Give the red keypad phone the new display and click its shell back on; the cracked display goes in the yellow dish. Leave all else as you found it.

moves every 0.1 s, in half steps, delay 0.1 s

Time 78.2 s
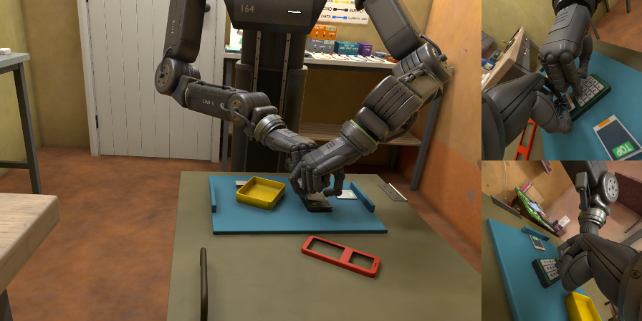C522 R536574411527586456563450441000t518537568i514542605m505537563r491534556l481533550e461547500 L537575401500600500600500507017t514482591i514441591m505462553r491465547l482465543e599526462

hold
R499496502i500499500 L499496502
R499492502 L499494502
R499484502 L499486502
R497476503i500498499 L497480501
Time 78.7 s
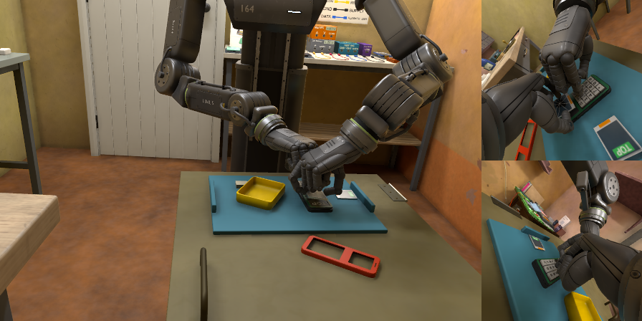C522 R536574411527586456563450441000t518537568i514542605m505536563r491534556l481533550e461547500 L537575401500600500600500507017t514482591i514441591m505462553r491465547l482465543e599526462

R493466510 L484478504500494500500
R486460519 L469478507500486500500
R465452527 L442484511500472500500
R439448529 L420490515500462500500
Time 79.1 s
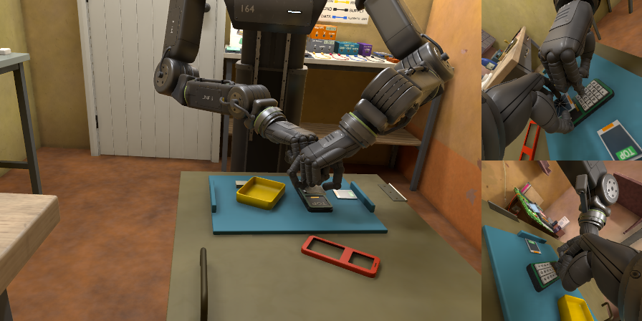C522 R536570412527586456563450441000t518537568i515540604m505537563r491534556l481533550e460547500 L535572401500600500600500509017t514482591i514441591m505462553r491465547l482465543e600526462

R411444529 L403496516500454500500
R391442527500500500500 L399498517497452501500
R381442526 L407498515497456501500
R377442525 L422498514497462501500
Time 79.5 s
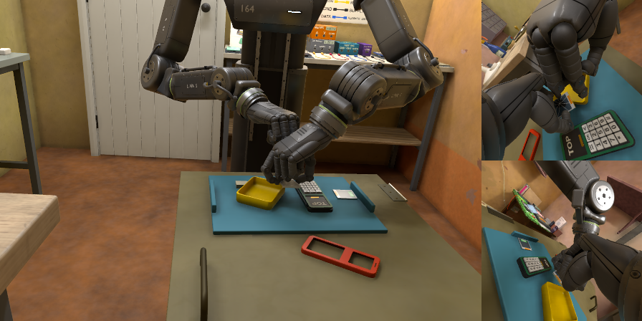C522 R524562416527586456563450441000t518537568i515540604m505536563r491534556l481533550e449546504 L523571403501600500595499531017t514482591i514441591m505462553r491465547l482465543e594529463

R382444524502500501500 L449496509
R390448523 L471498506499486502500
R409458518
R431466514
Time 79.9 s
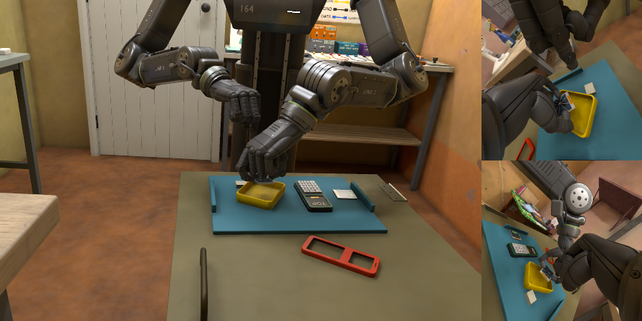C522 R506553419527586456563450440000t518537568i515540604m505536563r491534556l481533550e431540507 L513571404500600500589500546017t514482591i514441591m505462553r491465547l482465543e588532464

R457478510499500502500
R477488506
hold
hold
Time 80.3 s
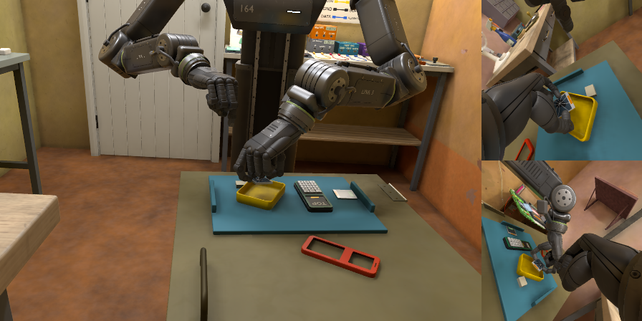C522 R497549421526586456563450440000t518537568i515540604m505536563r491534556l481533550e423535509 L512571404500600500589500547017t514482591i514441591m505462553r491465547l482465543e588532464

hold
L501498503t501491496i501507498r500499499
hold
hold
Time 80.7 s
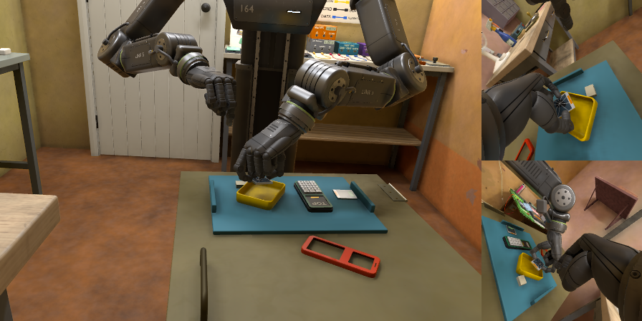C522 R497549421526586456563451440000t518537568i515540604m505537563r491534556l481533550e422534509 L512571404500600500589501546017t514481591i514441591m505462553r491464547l482465543e588532464

hold
hold
R503498503
hold
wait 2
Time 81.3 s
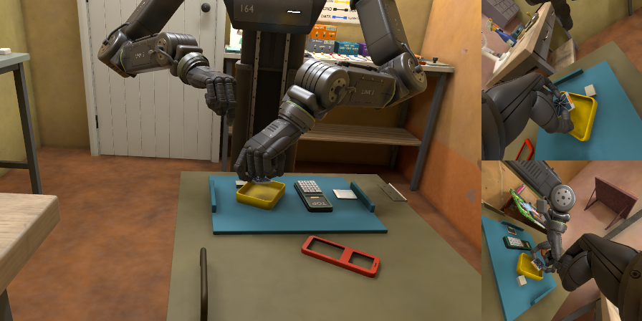C522 R497549421526586456563451440000t518537568i515540604m505537563r491534556l481533550e423534509 L512571404500600500589500546017t514481591i514440591m505462553r491464547l482465543e588532464

hold
L501516503
L501534503501502498500
L501542503
L501536503t501494498i501506499
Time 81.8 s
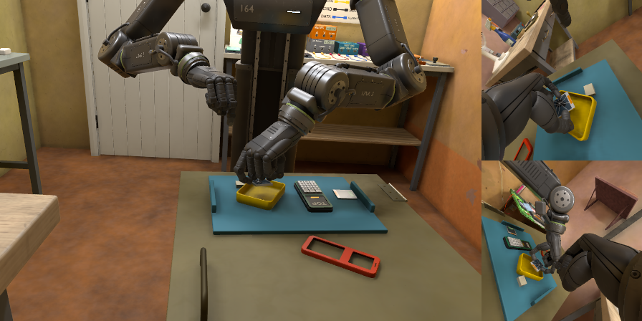C522 R497549421526586456563451440000t518537568i515540604m505537563r491534556l481533550e423535509 L512573404500600500589500546017t514481591i514440591m505462553r491464547l482465543e588533464

L501524503t500498500i500502500
Lt500501500i500499500
Lt500502500
Lt500502500i500498500
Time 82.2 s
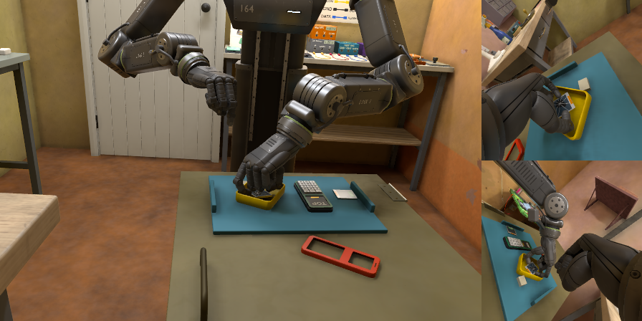C522 R497549421526586456563451440000t518537568i515540604m505537563r491534556l481533550e423535509 L512578404500600500589500546018t514482591i514440592m505462553r491464547l482465543e587533465

Lt500502500
Li500498500
Li500498500
hold
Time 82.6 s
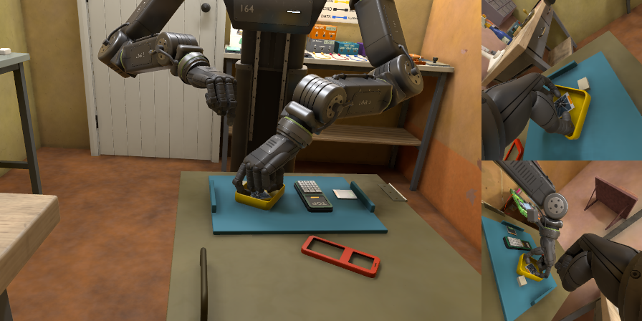C522 R497549421526586456563451440000t518537568i515540604m505537563r491534556l481533550e423535509 L512578404500600500589500546020t514484591i514438592m505462553r491464547l482465543e587533465

hold
Lm500501503r500501503l500500502
Lm500501506l500501503
Lm500501507r500502506l500502505
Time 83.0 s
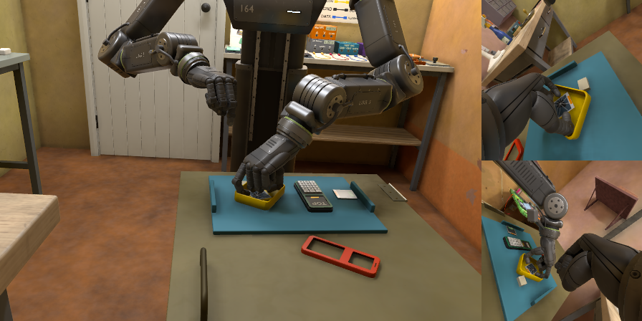C522 R497549421526586456563451440000t518537568i515540604m505537563r491534556l481533550e423535509 L512578404500600500589500546021t514484591i514437592m505463554r491465548l482465544e587533465

Lm500500505r500500504
Lm500500504r500500502l500500503
L502496501r500500502l501500501
L502492501l501500501
L502484501
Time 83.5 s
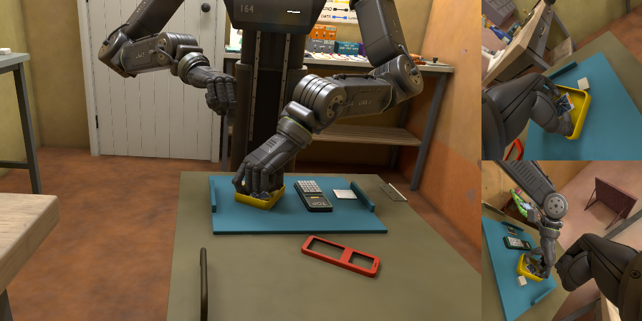C522 R497549421526586456563451440000t518537568i515540604m505536563r491534556l481533550e423535509 L512578404500600500589500546021t514484591i514437592m505464561r491465553l482467548e587533465

L502470501r500500501l500500501
L506458502499498502500t500501500i500499500r500500501
L522458505499484502500r500500501l500500501
L539468510500468500500
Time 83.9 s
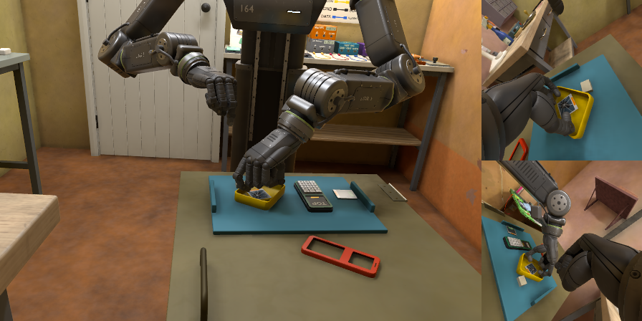C522 R497549421526586456563451440000t518537568i515540604m505537563r491534556l481533550e423535509 L513575404500600500589500546021t514484591i514437592m505464562r492466554l482467549e588533464

L563480513500448500500
L581486517500434500500r500500501
L597490517500424500500
L605494520500418500500
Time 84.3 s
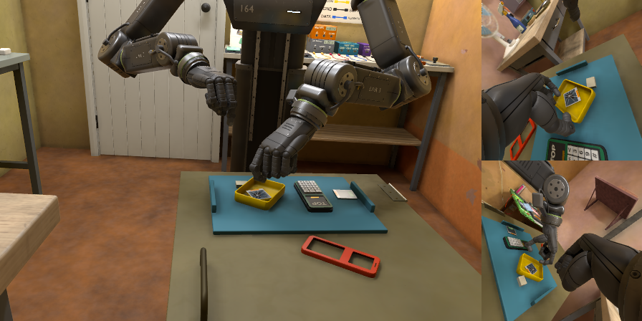C522 R497549421526586456563451440000t518537568i515540604m505537563r491534556l481533550e423535509 L520571406500600500577500564022t514485591i514436592m505464562r492466555l482467550e594534469

L607498519500416500500
R500500500 L609504519498414499500
L607508519498416499500
L603512519499418497500
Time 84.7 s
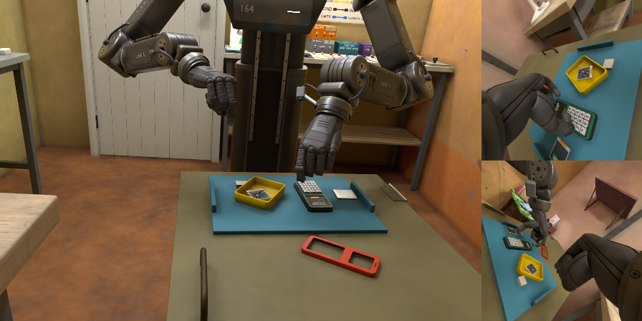C522 R497549421526586456563451440000t518537568i515540604m505536563r491534556l481533550e423534509 L536570409499600500543500590022t514485591i514436592m505464562r492466556l482467550e601538480

L589512517501428498500
L575510515501440498500
L549508511501460498500
hold
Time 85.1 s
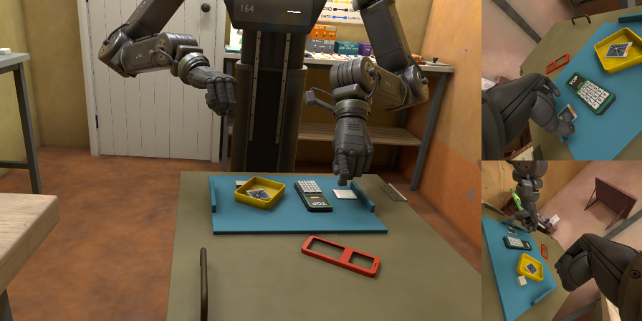C522 R497549421526586456563451440000t518537568i515540604m505537563r491534556l481533550e423534509 L551572411499600500504500600022t514485591i514436592m505464562r492466556l482467550e603541489

L511502504
hold
hold
hold
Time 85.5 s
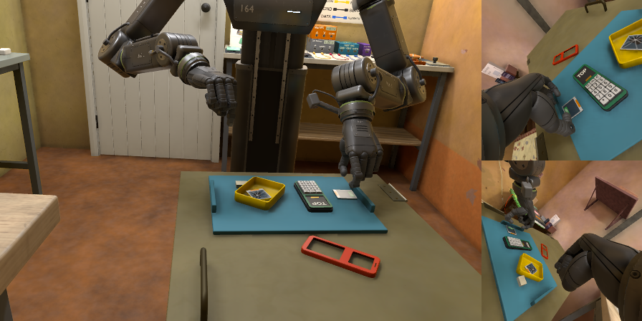C522 R497549421526586456563451440000t518537568i515540604m505537563r491534556l481533550e423534509 L554572412500600500495500600022t514485591i514436592m505464562r492466556l482467550e603542491

L499512502500498500500
L499524502
L499532502
L501530503
L502526501
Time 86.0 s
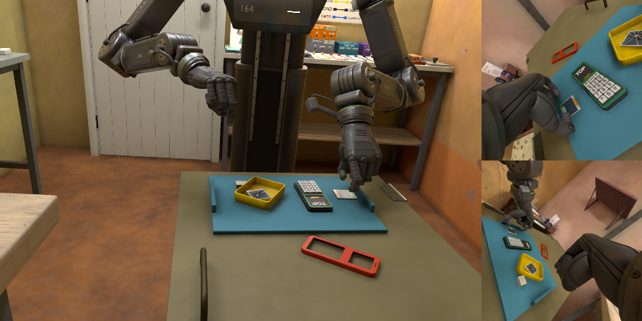C522 R497549421526586456563451440000t518537568i515540604m505536563r491534556l481533550e423534509 L554575412500600500494500600022t514485591i514436592m505464562r492466556l482467550e603542492

L502522501
hold
L499508502
hold
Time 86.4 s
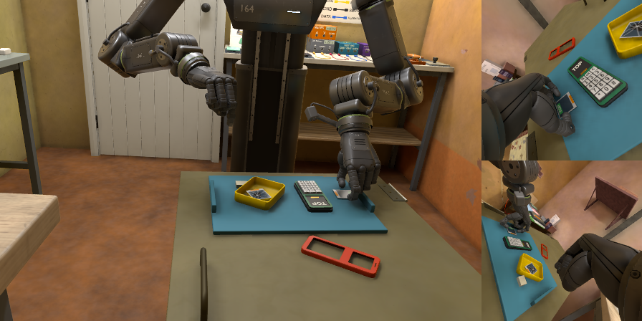C522 R497549421526586456563451440000t518537568i515540604m505537563r491534556l481533550e423534509 L554579412500600500494500600022t514485591i514436592m505464562r492466556l482467550e602543493

Lt500497500i500503500
Lt500495500i500505500
Lt500495500i500505500
Li500505500
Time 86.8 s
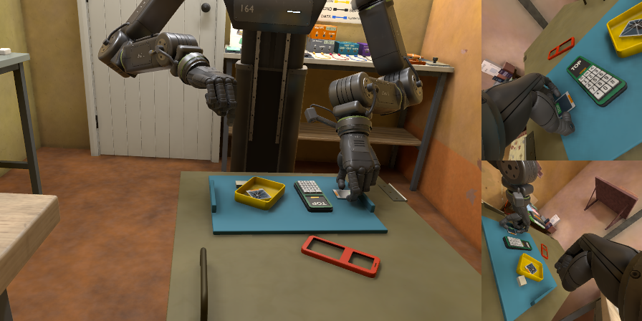C522 R497549421526586456563451440000t518537568i515540604m505537563r491534556l481533550e423534509 L554580412500600500494500600019t514483591i514438592m505464562r492466556l482467550e602543493

Lt500501499i500501499
Lt500499499i501504499r500500499l500500499
Lt500497498i501504498m500500498r500500497l501500498
Lt500495499i501505499m500500497
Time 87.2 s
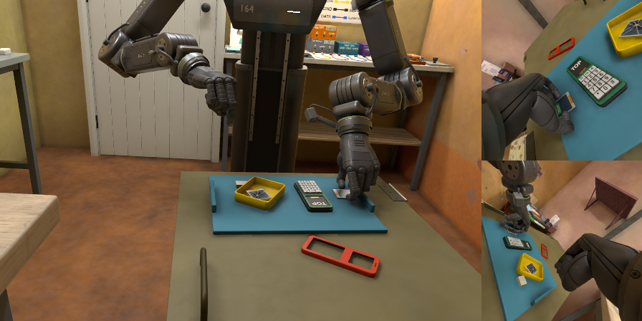C522 R497549421526586456563451440000t518537568i515540604m505536563r491534556l481533550e423534509 L554580412500600500494500600018t514483590i514441591m505464562r492466555l482467550e602543493

Lt500494498i501506498l501500498
Lt500493498i501507498m500500497r500500498l500500498
Li501508498m500500497r500500498
Li501508497r500500498l500500498
hold
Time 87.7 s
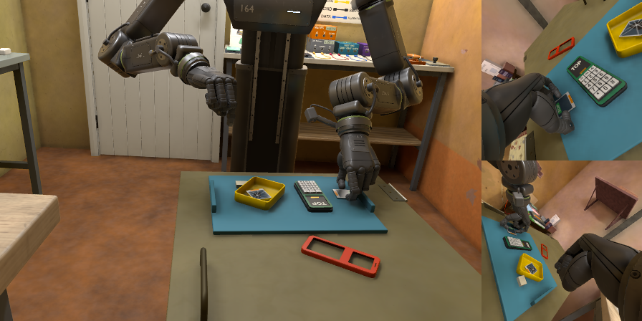C522 R497549421526586456563451440000t518537568i515540604m505536563r491534556l481533550e423534509 L554580412500600500494500600017t514482591i514440592m505463558r492466552l482467547e602543493

Lm500500497r500500498l501499498
hold
hold
L502500501m500499498r500499498l500500498
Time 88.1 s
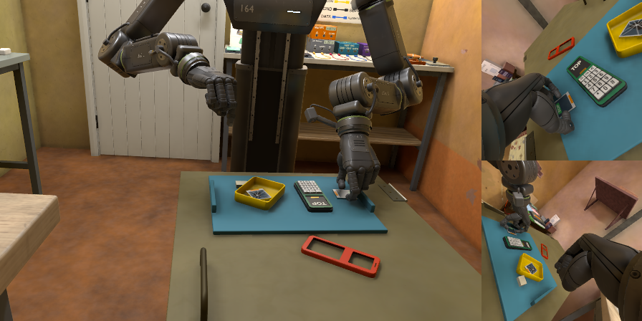C522 R497549421526586456563451440000t518537568i515540604m505537563r491534556l481533550e423534509 L554580412500600500494500600017t514482591i514441592m505463555r492466550l483466545e602543493

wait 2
L500496500
L500490500r500499499l500499500
L500474500
L499460502
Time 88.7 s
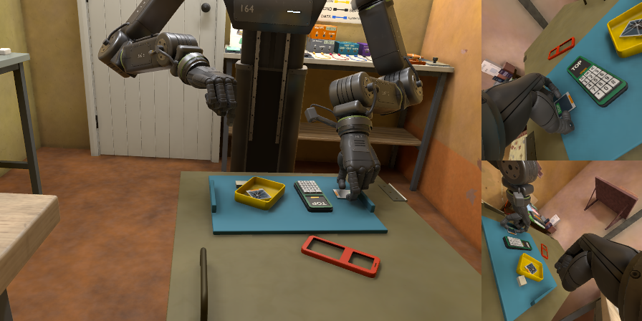C522 R497549421526586456563451440000t518537568i515540604m505537563r491534556l481533550e423534509 L554579412500600500494500600018t514482591i514441592m505462553r492465548l482466543e602543493

L496456499500510500500
L493460496500520500500
L486472491500538500500
L481480488500552500500
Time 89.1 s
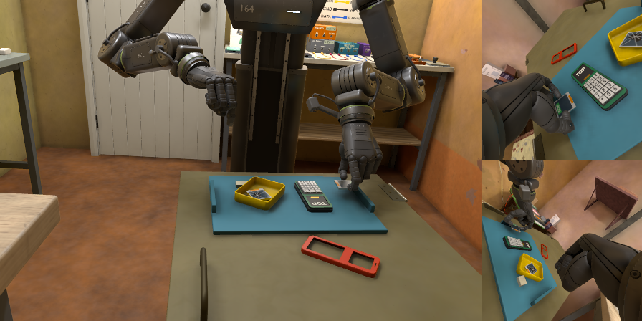C522 R497549421526586456563451440000t518537568i515540604m505536563r491534556l481533550e423534509 L554574411500600500497500600018t514482591i514441592m505462553r492464547l482465543e603542491

L476486484500566500500e539464462
L474490483499574502500
L472494481499578502500
L470496480499580502500
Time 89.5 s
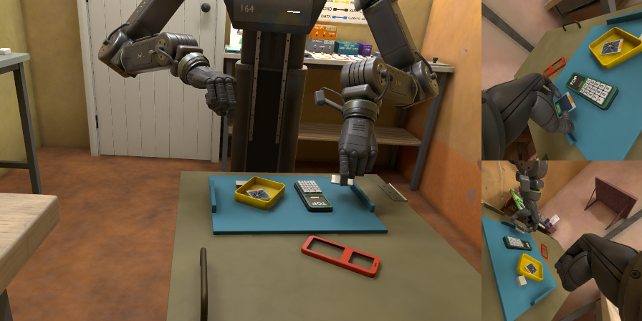C522 R497549421526586456563451440000t518537568i515540604m505537563r491534556l481533550e423534509 L550571409501600500528500596018t514482591i514441592m505462553r492464547l482465543e608537486

L470500480499582502500
L470502480499582502500
L471508478499582502500
L469512478499582502500
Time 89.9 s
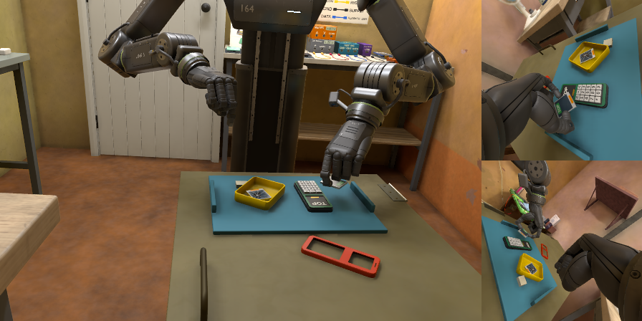C522 R497549421526586456563451440000t518537568i515540604m505537563r491534556l481533550e423534509 L546571406501600500565499576018t514482591i514441592m505462553r492464547l482465543e612531478

L469514480499580502500
L470514480499576502500
L474512483499568502500
L477510487499558502500
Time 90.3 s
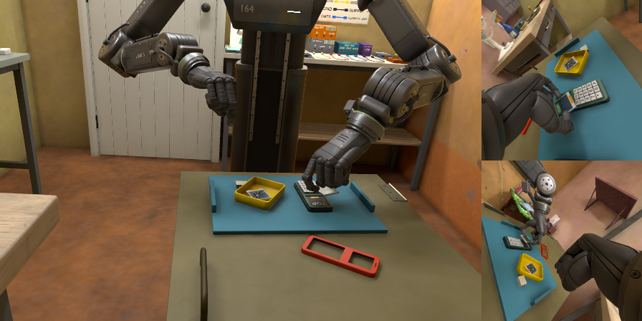C522 R497549421526586456563451440000t518537568i515540604m505537563r491534556l481533550e423534509 L541574403501600500591499542018t514482591i514441592m505462553r492464547l482465543e608527469

L486506491499540502500
hold
hold
hold
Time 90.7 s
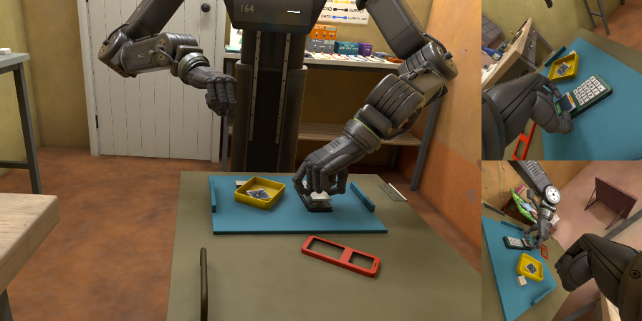C522 R497549421526586456563451440000t518537568i515540604m505536563r491534556l481533550e423534509 L538575401500600500598500518018t514482591i514441592m505462553r492464547l482465543e603526464

L499500502
Lt501492497
hold
L500502500500502500500
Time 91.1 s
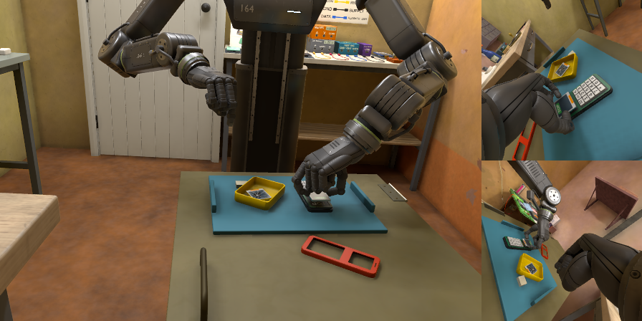C522 R497549421526586456563451440000t518537568i515540604m505537563r491534556l481533550e423534509 L538575401499600500599501516018t514482591i514441592m505462553r492464547l482465543e602526463

L501504498
L501508498
L500510500499502497500
L500512500
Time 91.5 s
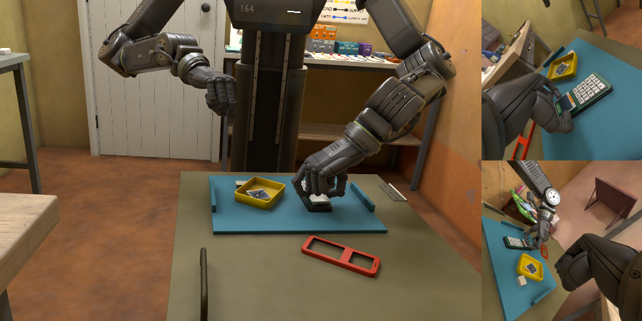C522 R497549421526586456563451440000t518537568i515540604m505537563r491534556l481533550e423534509 L538576400499600500599501515018t515482591i514441592m505462553r492464547l482465543e602526463

L499510502
L499506502500500500500
hold
hold
